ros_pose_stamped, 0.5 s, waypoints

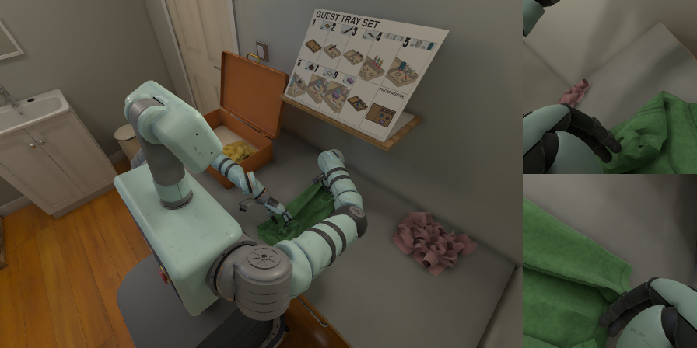R 587 -48 35, 0 -47 -88, 47 78 -42, 24, tips 13 21 105, 18 57 105, 3 58 105. L 327 -18 42, 0 -25 -97, -43 87 -22, 24, tips 12 -21 104, 18 -58 105, 3 -58 105. Base. Camera -21 -378 836, 42 55 -72, 75 -66 -7
right_pose: {position: {x: 0.5871, y: -0.0481, z: 0.0346}, orientation: {x: 0.237, y: 0.940, z: -0.237, w: 0.060}}
right_gripper: {position: 0.0238}
right_thumb: {thumb_x: 0.0126, thumb_y: 0.0210, thumb_z: 0.1046}
right_index: {index_x: 0.0177, index_y: 0.0573, index_z: 0.1051}
right_middle: {middle_x: 0.0035, middle_y: 0.0575, middle_z: 0.1054}
left_pose: {position: {x: 0.3266, y: -0.0179, z: 0.0422}, orientation: {x: 0.220, y: -0.967, z: 0.123, w: 0.029}}
left_gripper: {position: 0.0240}
left_thumb: {thumb_x: 0.0125, thumb_y: -0.0211, thumb_z: 0.1044}
left_index: {index_x: 0.0177, index_y: -0.0576, index_z: 0.1052}
left_middle: {middle_x: 0.0031, middle_y: -0.0578, middle_z: 0.1050}
base: {forward: 0.0000, left: 0.0000, turn_left: 0.000}

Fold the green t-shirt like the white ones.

right_pose: {position: {x: 0.5600, y: -0.0573, z: 0.0747}, orientation: {x: 0.282, y: 0.951, z: -0.122, w: 0.035}}
right_gripper: {position: 0.0295}
right_thumb: {thumb_x: 0.0126, thumb_y: 0.0179, thumb_z: 0.1046}
right_index: {index_x: 0.0177, index_y: 0.0603, index_z: 0.1051}
right_middle: {middle_x: 0.0035, middle_y: 0.0606, middle_z: 0.1054}
left_pose: {position: {x: 0.3270, y: 0.0221, z: 0.0869}, orientation: {x: 0.234, y: -0.970, z: 0.056, w: 0.017}}
left_gripper: {position: 0.0298}
left_thumb: {thumb_x: 0.0125, thumb_y: -0.0179, thumb_z: 0.1044}
left_index: {index_x: 0.0177, index_y: -0.0608, index_z: 0.1052}
left_middle: {middle_x: 0.0031, middle_y: -0.0609, middle_z: 0.1050}
base: {forward: 0.0001, left: 0.0000, turn_left: 0.000}
